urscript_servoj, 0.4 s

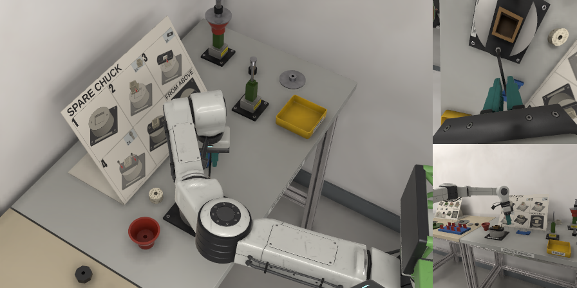R joints 1 94 97 70 -97 -77 10, 788 -390 99, 2 -13 -99, 99 16 0, 13. Torso joints 346. Base. Camera 614 553 1320, 11 -63 -77, -99 -17 0
servoj([0.0129, 1.6341, 1.6915, 1.2281, -1.6964, -1.3470, 0.1828])
rq_move(220)
set_torso([0.346])
set_base([0.000, 0.000, 0.0000])

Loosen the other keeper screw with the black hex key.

servoj([0.0231, 1.6585, 1.6790, 1.2241, -1.7106, -1.3931, 0.1760])
set_base([0.000, 0.000, -0.0002])
